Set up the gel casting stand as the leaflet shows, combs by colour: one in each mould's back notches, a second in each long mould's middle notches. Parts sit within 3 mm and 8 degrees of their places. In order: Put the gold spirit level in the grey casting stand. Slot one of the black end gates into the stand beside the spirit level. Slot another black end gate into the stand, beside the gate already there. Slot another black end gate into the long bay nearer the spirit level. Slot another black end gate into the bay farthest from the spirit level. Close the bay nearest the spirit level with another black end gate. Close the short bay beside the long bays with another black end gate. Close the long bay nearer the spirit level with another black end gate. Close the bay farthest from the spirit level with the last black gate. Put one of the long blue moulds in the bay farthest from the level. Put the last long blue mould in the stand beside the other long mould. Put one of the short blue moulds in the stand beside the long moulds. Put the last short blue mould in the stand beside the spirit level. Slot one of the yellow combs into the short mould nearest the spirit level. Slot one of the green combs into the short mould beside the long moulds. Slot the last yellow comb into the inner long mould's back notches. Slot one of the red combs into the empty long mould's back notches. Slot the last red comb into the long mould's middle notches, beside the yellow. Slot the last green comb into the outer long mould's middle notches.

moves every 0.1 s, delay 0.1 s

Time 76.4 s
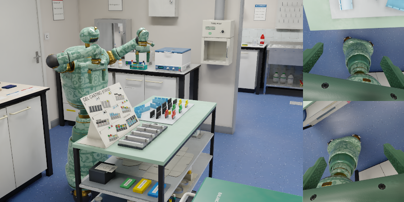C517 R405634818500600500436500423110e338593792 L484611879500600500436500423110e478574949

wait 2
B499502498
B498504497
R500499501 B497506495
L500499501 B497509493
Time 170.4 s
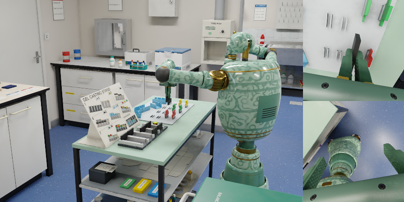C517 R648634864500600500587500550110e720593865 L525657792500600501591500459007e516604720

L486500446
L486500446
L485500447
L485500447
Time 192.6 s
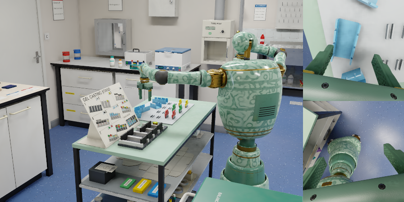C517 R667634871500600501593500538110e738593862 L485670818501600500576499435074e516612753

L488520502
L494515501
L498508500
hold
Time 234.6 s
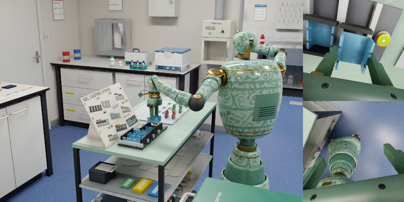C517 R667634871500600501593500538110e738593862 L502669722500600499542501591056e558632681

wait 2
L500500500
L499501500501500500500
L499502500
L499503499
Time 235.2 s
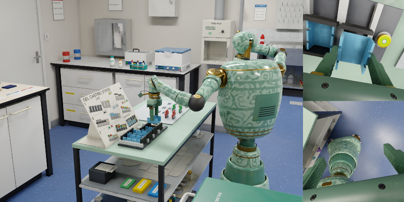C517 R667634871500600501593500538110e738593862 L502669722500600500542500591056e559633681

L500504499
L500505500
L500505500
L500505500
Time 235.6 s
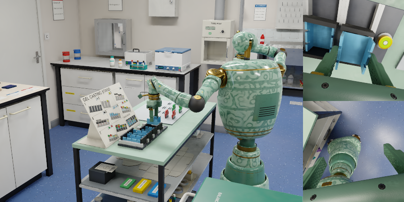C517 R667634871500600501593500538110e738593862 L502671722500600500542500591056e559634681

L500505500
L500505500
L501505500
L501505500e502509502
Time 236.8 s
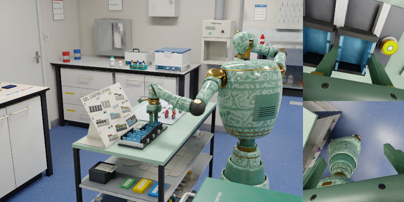C517 R667634871500600501593500538110e738593862 L502679722500600500542500591056e560640683

L501505499
L500505500
L500505500
Le500506503
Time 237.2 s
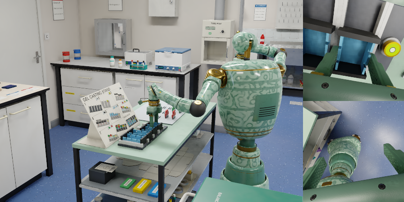C517 R667634871500600501593500538110e738593862 L502681722500600500542500591056e561641683

hold
hold
hold
L500500500500500500510
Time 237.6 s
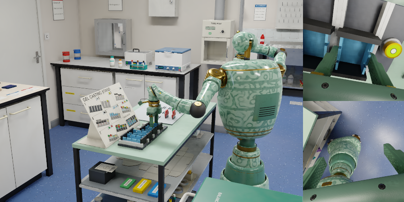C517 R667634871500600501593500538110e738593862 L502681722500600500542500591056e561643684

L500500500500500500508
hold
hold
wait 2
L500490500
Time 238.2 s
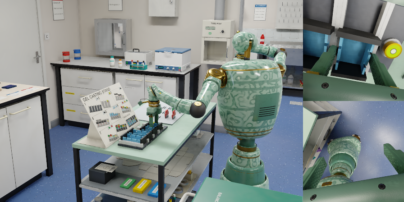C517 R667634871500600501593500538110e738593862 L502682722500600500542500591064e561643684

L501480501
L504471509500503500500e493478495
L509468519501506500500
L514476534500511500500
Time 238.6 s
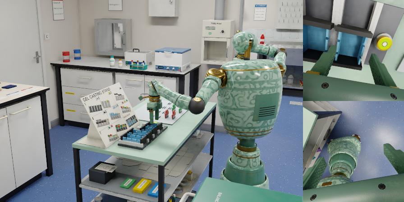C517 R667634871500600501593500538110e738593862 L504670726500600501545500589064e558634682

L518487545500515500466e481487507
L520495550500518499500e477494512
L521499551500518499500e473495517
L521500551500518500500e471494520
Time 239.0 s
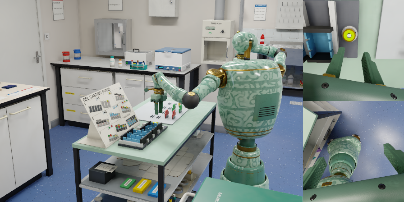C517 R667634871500600501593500538110e738593862 L512667746500600500565500576030e548629686

L521500552501518500500e469493524
L521500552501518499500e467492529
L521499552501518499500e466490533
L521499552501518500500e466487539
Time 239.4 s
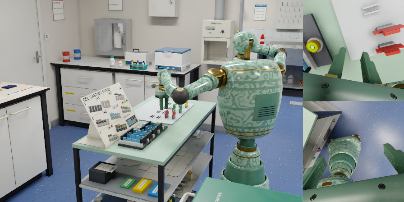C517 R667634871500600501593500538110e738593862 L521667768500600500583500556030e534625699

L521500552501518500500e468484541
L521500552501518500500e470480546
L521499552501518500500
L520499551501518500500
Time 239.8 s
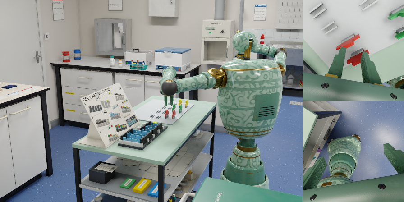C517 R667634871500600501593500538110e738593862 L530667790500600499595500532030e521616719

L520499552501518500500
L521499552501518500500
L521499552501518499500
L520499552502517499500
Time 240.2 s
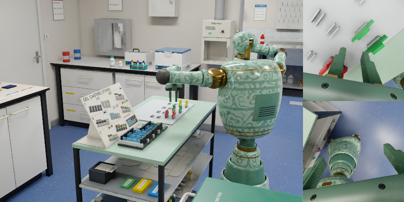C517 R667634871500600501593500538110e738593862 L539667812500600499600500506030e516606745

L520500552502517500500
L521500553501518500500
L521500552501519500500
L518501547502518500500
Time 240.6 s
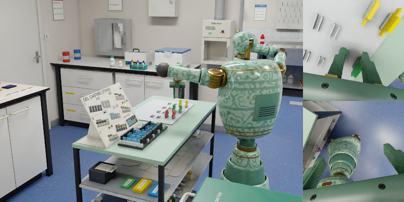C517 R667634871500600501593500538110e738593862 L548667834501600499598499480030e519602769

L515504539502517500500
L510508527502513500500
L505511516501509500500
L501508507501505501500
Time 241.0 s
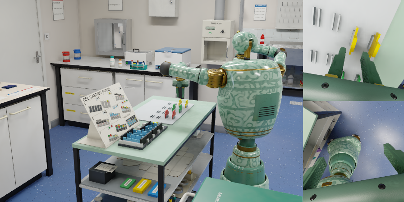C517 R667634871500600501593500538110e738593862 L553671846501600499592499461030e523604781

hold
L500500500501500500500
hold
hold
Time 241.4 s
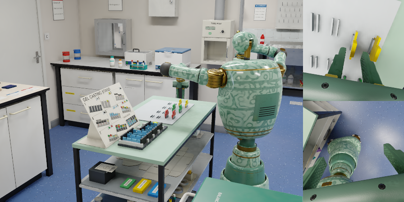C517 R667634871500600501593500538110e738593862 L553672847500600500591500460030e523605782

L500503500
L500507501e501499502
L500512501e501502503
L500514500
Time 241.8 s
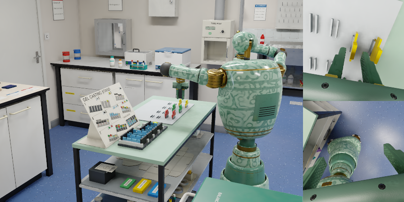C517 R667634871500600501593500538110e738593862 L553675847500600500591500460030e524605783

L500512499
L500507500
hold
hold
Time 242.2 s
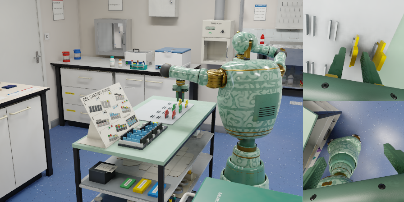C517 R667634871500600501593500538110e738593862 L552679847500600500591500460030e524607783

L500499499500500500471
hold
hold
hold
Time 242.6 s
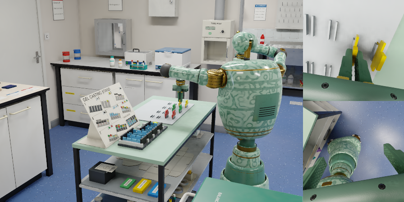C517 R667634871500600501593500538110e738593862 L552679847500600500591500460007e524607783

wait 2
L500491500
L500480499
L498469494
L495464486
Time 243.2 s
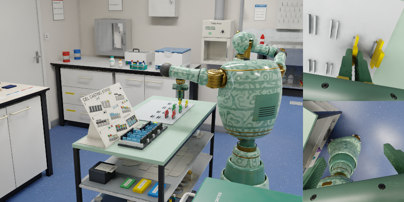C517 R667634871500600500593500538110e738593862 L552673847501600500591500460007e523604781

L489469473
L484479460
L480489452
L479496450
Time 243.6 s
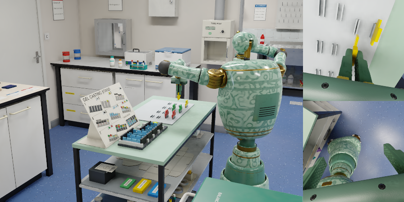C517 R667634871500600500593500538110e738593862 L547662834500600501591500460007e518601765

L479499449
L479500450
L479500450
L479500449
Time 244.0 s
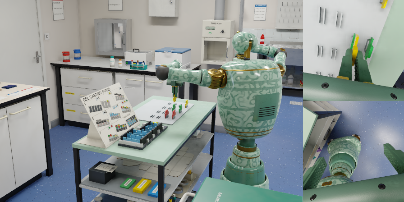C517 R667634871500600500593500538110e738593862 L538661813501600501591500460007e516607741

L479500449
L479500449
L479501450
L479500450
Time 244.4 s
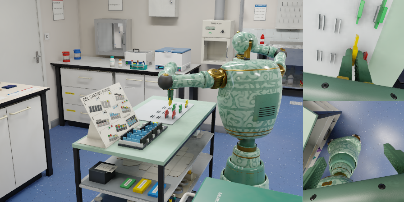C517 R667634871500600500593500538110e738593862 L529661792501600501591500460007e522616718

L479500450499501500500
L479500450e527523462
L478501449e529519464
L479501450e529510467
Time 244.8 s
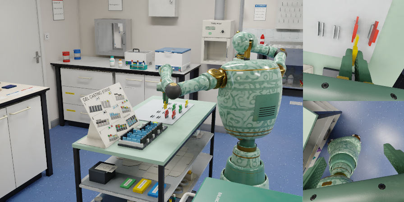C517 R667634871500600500593500538110e738593862 L520661771501600501591500459007e533626700

L479500449e529501469
L478500450e528500473
L478500449e527498476
L479500449499500501500e525499480
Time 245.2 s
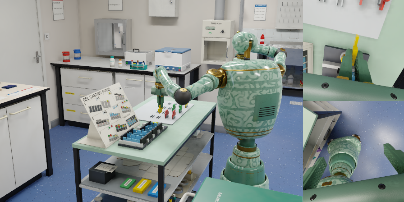C517 R667634871500600500593500538110e738593862 L510661750501600501591499459007e545626688

L479501450e523499482
L479502452
L483506459
L487510469
